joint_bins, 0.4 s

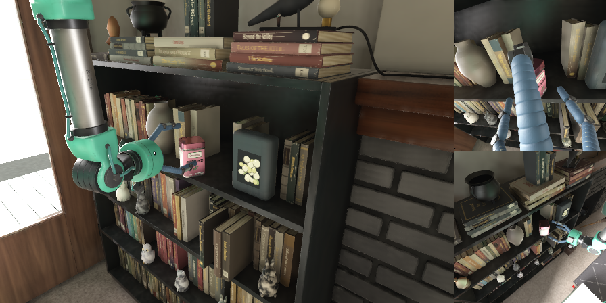R joints 20 12 56 109 -36 -80 -28, 689 -63 410, 96 26 -14, 29 -82 49, 126. Torso joints 238. Camera 162 -711 715, 71 61 -36, 65 -76 1

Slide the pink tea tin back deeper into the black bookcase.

124 135 127 120 130 130 132 250 128
